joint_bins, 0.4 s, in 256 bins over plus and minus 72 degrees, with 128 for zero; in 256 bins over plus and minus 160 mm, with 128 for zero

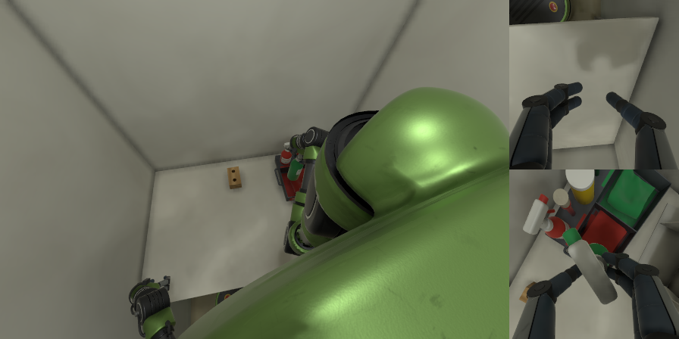R joints 52 -2 121 28 -90 120, 364 -531 1072, 1 -23 -97, -98 -18 4, 20, tips 0 -19 144, 12 19 147, -12 19 146. L joints 0 -33 112 -39 -44 -100, 348 253 892, 30 -11 -95, 58 81 10, 34, tips 0 26 146, 12 -25 146, -12 -25 147. Torso joints 789. Base. Head -38 57. Camera 86 -44 1781, 42 -33 -84, -62 -78 0

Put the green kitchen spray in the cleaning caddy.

143 143 110 117 138 137 11 128 128 128 128 128 128 128 128 128 128 128 128 128 128 128 69 128 128 128 128 128 128 128 128 128 128 128 128 128 128 128
